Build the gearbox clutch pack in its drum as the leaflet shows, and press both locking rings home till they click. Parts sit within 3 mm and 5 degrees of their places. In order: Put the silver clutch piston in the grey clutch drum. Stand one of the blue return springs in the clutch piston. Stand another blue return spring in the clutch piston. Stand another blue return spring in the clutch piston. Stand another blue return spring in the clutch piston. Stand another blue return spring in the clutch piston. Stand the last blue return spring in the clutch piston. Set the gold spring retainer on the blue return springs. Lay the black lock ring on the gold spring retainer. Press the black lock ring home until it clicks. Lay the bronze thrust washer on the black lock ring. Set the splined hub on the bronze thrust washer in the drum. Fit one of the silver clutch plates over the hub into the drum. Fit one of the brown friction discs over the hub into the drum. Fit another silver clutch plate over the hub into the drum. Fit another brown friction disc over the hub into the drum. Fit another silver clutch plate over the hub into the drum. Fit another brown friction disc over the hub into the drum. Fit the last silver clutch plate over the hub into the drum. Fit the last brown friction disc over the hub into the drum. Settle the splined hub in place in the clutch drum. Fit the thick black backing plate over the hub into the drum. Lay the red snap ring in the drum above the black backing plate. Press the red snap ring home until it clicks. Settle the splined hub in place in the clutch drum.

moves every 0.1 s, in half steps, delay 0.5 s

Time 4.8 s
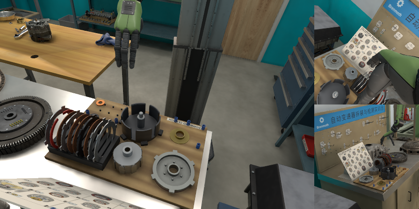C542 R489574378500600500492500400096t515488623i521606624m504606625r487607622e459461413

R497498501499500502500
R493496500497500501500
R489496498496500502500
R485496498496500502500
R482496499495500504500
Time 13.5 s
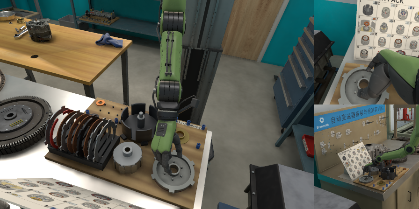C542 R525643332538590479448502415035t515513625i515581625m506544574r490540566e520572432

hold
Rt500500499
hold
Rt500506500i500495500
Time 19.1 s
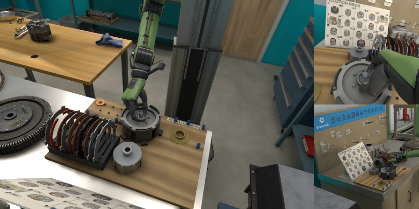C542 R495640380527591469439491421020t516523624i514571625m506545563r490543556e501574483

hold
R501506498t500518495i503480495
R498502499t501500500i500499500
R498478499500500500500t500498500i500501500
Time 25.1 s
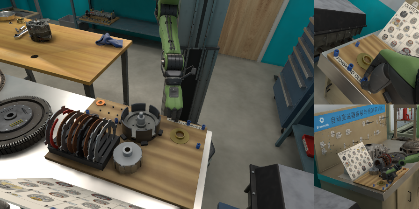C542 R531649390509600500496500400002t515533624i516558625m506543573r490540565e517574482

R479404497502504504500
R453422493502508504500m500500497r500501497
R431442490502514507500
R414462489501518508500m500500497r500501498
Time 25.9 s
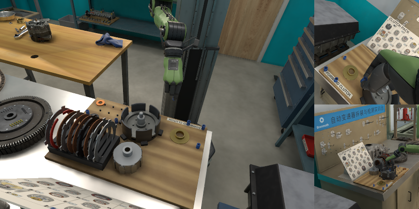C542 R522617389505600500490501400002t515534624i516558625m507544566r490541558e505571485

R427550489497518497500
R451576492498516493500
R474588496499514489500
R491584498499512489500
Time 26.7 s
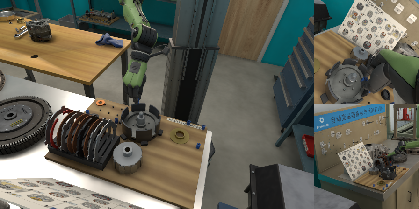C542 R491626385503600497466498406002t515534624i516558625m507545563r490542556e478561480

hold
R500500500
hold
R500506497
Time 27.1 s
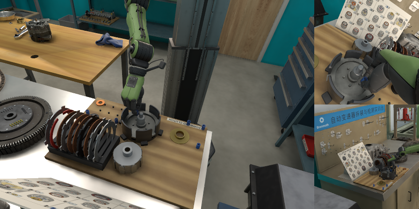C542 R491638385508600497461500408002t515534624i516558625m507545563r490542556e484565478

R501518496
R501526496500498500500
R500522497
R498516499
R500514500500498500500
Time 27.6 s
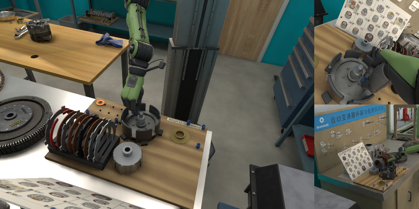C542 R491638385508600497461500408002t515534624i516558625m507545563r490542556e483565478

R500510500
R500504500
hold
hold
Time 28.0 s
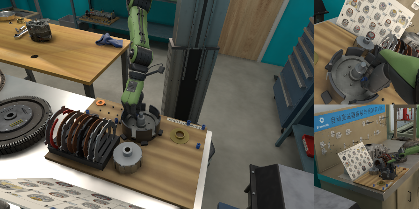C542 R491643384508600497462500408002t515534624i516558625m507545563r490542556e486567477

Rt501505498i501495498r500501500
Rt500502500i500498500r500501500
Rt500499500i500501500r500499500
Rt500498500i500502500r500499500
Rt500497500i500503500
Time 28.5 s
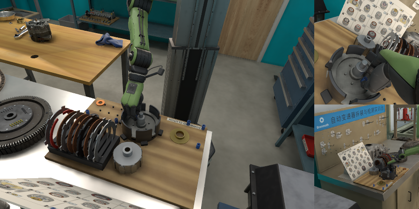C542 R491644384508600497463500407002t515534624i516558625m507545563r490542556e487567476

Rt500496500i499504500
Rt500495500i499507500m500499505r500499504
Rt500496500m500499504r500498506
Ri500504500m500499508r500499508
Ri500502500
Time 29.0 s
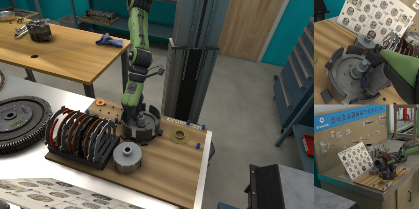C542 R491644384508600497463500407005t515532624i516559625m507545563r490542556e487567476

R501498498r500500504
R500486500500502500500m499500502
R500468500m499500502
R502446501500500503500m500500502
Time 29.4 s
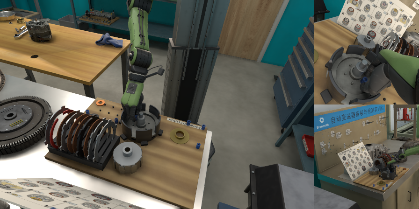C542 R490644384508600497463500407012t515527624i515566625m507544566r490541559e487567476

R499430502500496506500m500500502
R484430500501490514500
R469446499506486521500
R454470497507482525500
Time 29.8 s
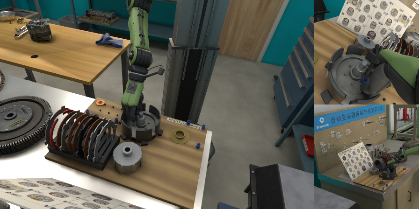C542 R490643384508600497462500407014t515526624i515568625m507543571r490540565e486567476

R443492498507482525500
R436516497507486522500
R439536497508490518500
R459548499506496508500
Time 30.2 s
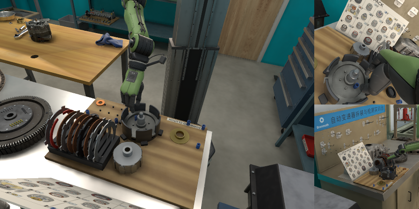C542 R489630384503600497465498406014t515526624i515568625m506543574r490540566e479563478

R480550499501504498500
R493532499
R498510499
hold
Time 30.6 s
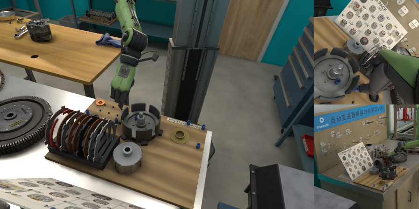C542 R477628384485599502477498403014t515526624i515568625m506543574r490540566e472558476

R500500500
R500504500i500499500
R500520500500498500500t501505499i501495499m500501499r500500499
R500536500500494500500t501500500i500499500m500501501r500500501
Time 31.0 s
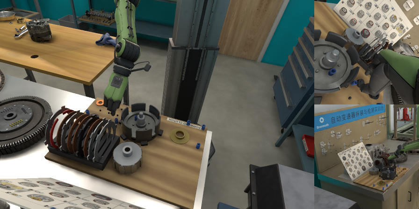C542 R471637384483599504477500403014t515526624i515568625m506543574r490540566e474561474

R500544497500494500500t500504499i500496499m500501500r500500499
R500542497500494500500t500507499i500493499m500500497r500500497
R501536498i501493498r500500497
R500526500500496500500t500497501i499503501m500500501r500500502
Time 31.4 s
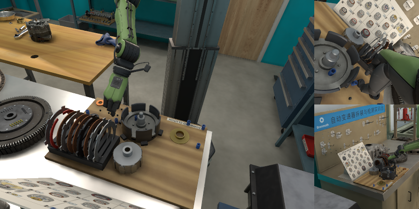C542 R471638384483599504477500403014t515526624i515568625m506543574r490540566e474561473

R500514500m500500502r500500503
Rt500493501i499506501m500500502
Rt500497500m500500502
Rt500499500i500501500m500500501
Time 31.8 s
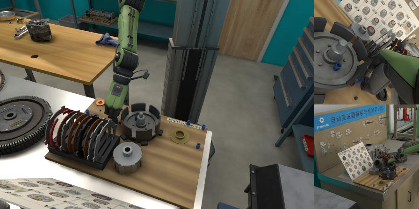C542 R471647384483599504481500402005t515532623i516561624m506544572r490540564e479564471

Rt500506500i500496500
Rt500505500i500496500
Rt500505500i500495500
Rt500504500i500496500
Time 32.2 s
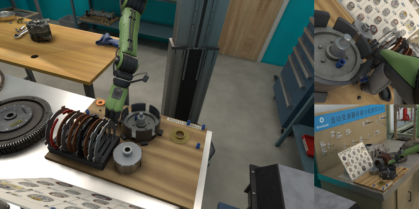C542 R471650384483599503482500402012t515527624i515566625m506544573r490540566e481566470

Rt500501500
Rt500504499i500496499m500500499r500500499
Rt501508497i502492497m500500497r500500497
Rt501508498
R499496502i501493498m500500497r500500497
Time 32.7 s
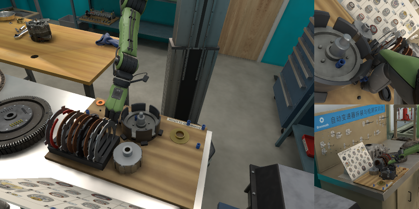C542 R471650384483599503482500402005t515532624i515562625m506544574r490540566e480566470

R495476509m500500497r500500497
R490454521500498503500m500500497
R482440542499488507500m500500497r500500497
R473436561499478507500
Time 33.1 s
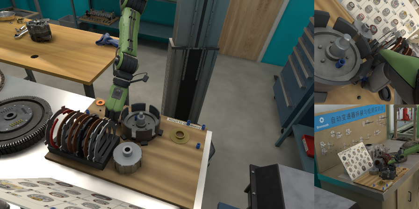C542 R471650384483599503482500402002t515535624i516559625m507544573r490540565e480566470

R472442566501472508500m500500497r500501497
R475448556503468505500
R480458547506466505500m500500497r500501498
R484466539507466504500
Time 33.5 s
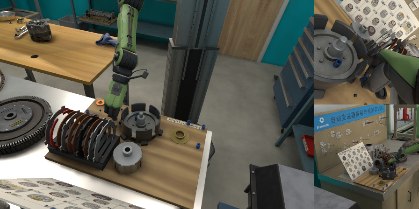C542 R469643387481598503484500401001t515535624i516559625m507544569r490540561e473559476

R486472531507468504500m500501498r500501499
R490476523509472502500
R495486514506482502500
hold
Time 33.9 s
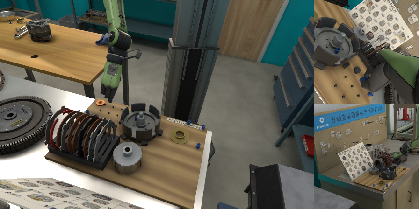C542 R464632398476597499502500400001t515535624i516559625m507544566r490541558e459544482

hold
hold
B500500504
B500500517
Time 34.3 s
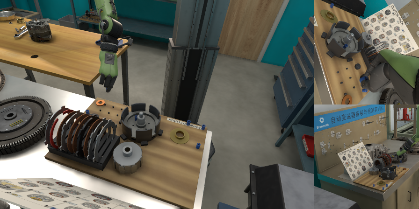C542 R461626405474597499525506403002t515535624i516559625m507545564r490542557e447527478

B500500535
B500500551
B500500562
B500500566
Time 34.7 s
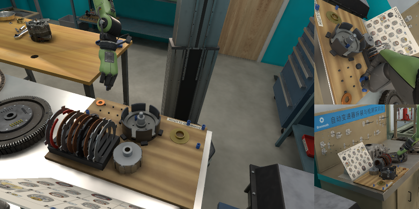C542 R460625405473596499528507404002t515535624i516559625m507545563r490542557e446525477

B500500563
B500500554
B500500541
B500500524
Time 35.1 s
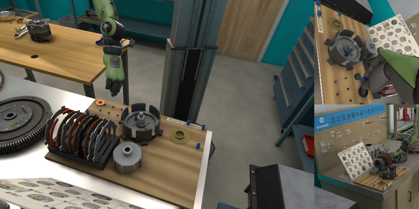C542 R469625394474596496539507408002t515535624i516559625m507545563r490542557e447525467

hold
R498500501
hold
hold
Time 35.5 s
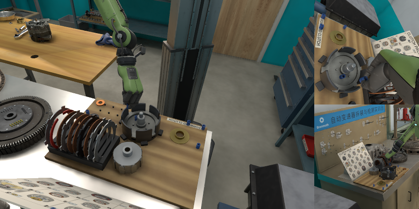C542 R486625379475596492554507416002t515535624i516559625m507545563r490542557e451525446

hold
hold
R500512500498510497500
R500524500498520492500
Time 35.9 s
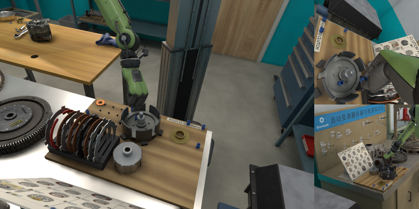C542 R488625377475596491557507418002t515535624i516559625m507545563r490542557e452525441

R501536502497526490500
R502542499497528490500
R503544498498526489500
R503540498499520491500
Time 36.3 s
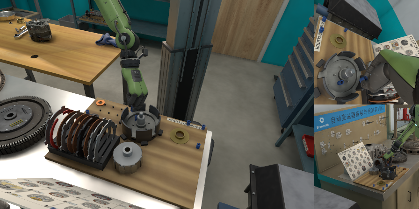C542 R488625377475596491556507417002t515535624i516559625m507545563r490542557e452525441

R502524499500512496500
hold
hold
hold
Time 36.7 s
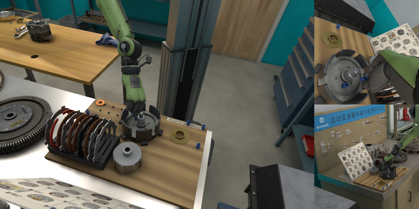C542 R488633377481598493539501408002t515535624i516559625m507545563r490542557e457536449

R500514500500502500500
R501526502500504500500
R501526502500506500500
R500518500
R500514500500502500500
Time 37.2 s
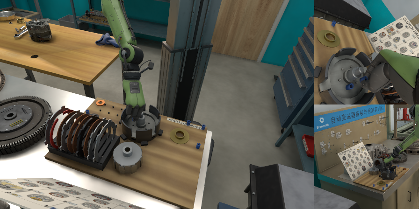C542 R489638377483598494532500405002t515535624i516559625m507545563r490542557e462542452

R500514500500502500500
hold
hold
hold
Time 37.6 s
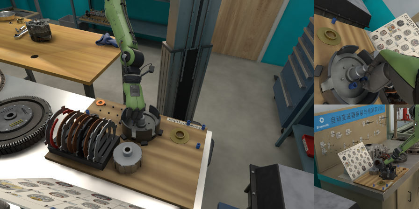C542 R489642377483598495530500405002t515535624i516559625m507545563r490542557e465546454

Rt500504499i500497499
R500500500t501500500i500499500
Rt500498500i500502500
Rt500497500i500503500
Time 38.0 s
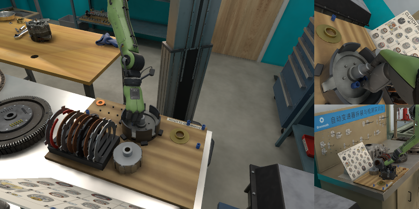C542 R489644377483598495529500404002t515535624i516559625m507545563r490542557e467549454

Rt500496500i500504500
Rt500494500i500506500m500500502r500499502
Rm500501504r500499505
Rt500496500m500499506r500498506
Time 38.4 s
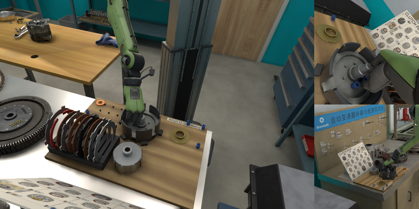C542 R489644377483598495529500404003t516534624i516560625m507545563r490542557e467549454

Ri499502500m499500506r500499506
Rr500499504
R500492500m500500502r500500503
R500476500500496500500m500500502
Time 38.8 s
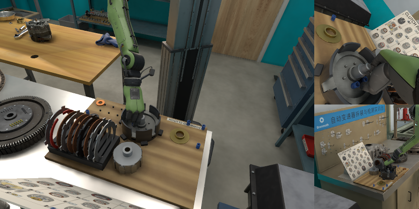C542 R489644377483598495529500404012t515528624i516566625m507545565r490541559e467549454

R500458500499488503500
R500442500500478504500m500500502
R504438502501472509500
R512442505502468511500
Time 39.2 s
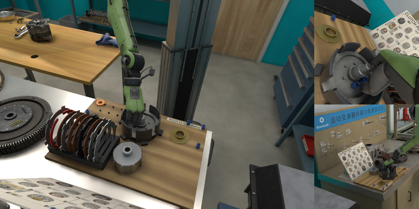C542 R489644377483598495528500404015t515526624i515568625m506545571r490540565e467549454

R537456508501476509500m500499501
R571472514498492504500
R592486517497506499500
R599494518498512497500m500500501
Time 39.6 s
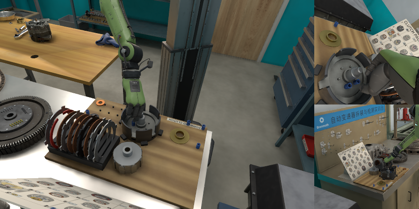C542 R488634377481598493539501408015t515526624i515568625m506544573r490540566e461541451

R601496517499512494500
R601498514501510490500
R600498515503506489500
R599498518504504491500
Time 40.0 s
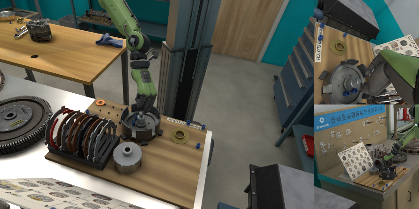C542 R499627379478597490550503413015t515526624i515568625m506544574r490540566e457534449

R597508519506502490500
R592524517505502488500
R571542514503500489500
R539556507502502492500
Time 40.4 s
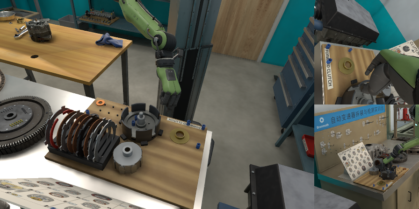C542 R520626382482598492543500410015t515526624i515568625m506543574r490540566e473553462

R514548503501502495500
R504524502
hold
hold
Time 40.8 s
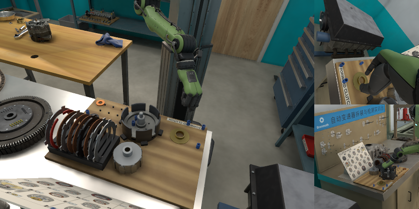C542 R540629385489599495542500409015t515526624i515568625m506543574r490540566e495565470

hold
R500520500t500501500i500499500
R502540499t500506499i501495499m500500498r500500499
R503548501501498502500t500501500i500499500m499500500r500500501
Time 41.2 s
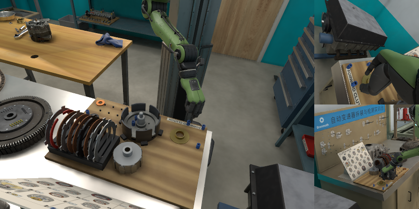C542 R543637386492600496541499409015t515526624i515568625m506543574r490540566e502568471

R503544501t500505499i500496499m500500499r500500499
R503536501t500499500i500501500m500500501r500500501
R501526502t500504499i500496499m500500499r500500499
R500514500500500500500t501505499i501494499m500500497r500500497
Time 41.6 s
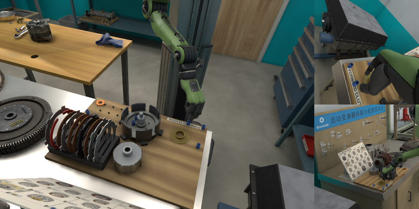C542 R544641386493600496541499409013t515527624i515567625m507543574r490540566e504569471

hold
Rt499495501i499504501m500500502r500500502
Rt499493502i499506502m500500502r500500503
Ri499506502m500500502
